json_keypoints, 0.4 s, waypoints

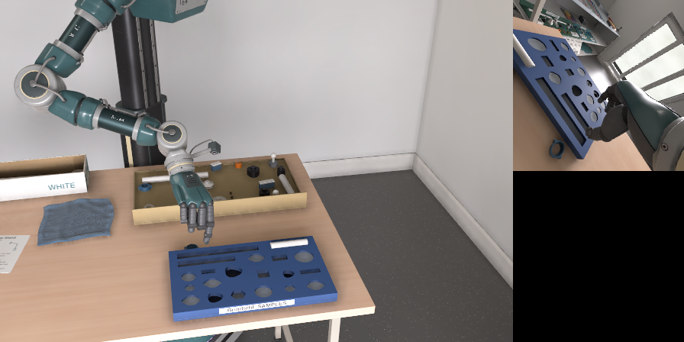R 391 -373 838, 10 -23 -97, 89 -41 19, 38, tips 15 9 125, 15 81 125, 6 44 74, -10 41 66, -21 39 60. Base. Camera 1059 -1209 1600, -46 74 -49, 85 52 0
{"arm": {"points": [379.1, -346.2, 954.2, 365.1, -361.6, 832.5, 417.2, -385.3, 843.5], "thumb": [15.0, 9.2, 124.6], "index": [14.6, 81.4, 125.4], "middle": [6.1, 43.7, 74.4], "ring": [-9.9, 40.5, 66.0], "little": [-21.3, 39.0, 59.7]}, "base": [0.0, 0.0, 0.000]}

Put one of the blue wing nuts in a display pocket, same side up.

{"arm": {"points": [335.6, -298.2, 937.8, 334.2, -351.8, 827.4, 384.2, -350.7, 838.1], "thumb": [14.9, 14.9, 124.4], "index": [14.6, 78.1, 125.4], "middle": [6.2, 43.5, 75.1], "ring": [-10.0, 40.5, 66.1], "little": [-20.9, 39.0, 60.0]}, "base": [-0.1, 0.1, 0.000]}
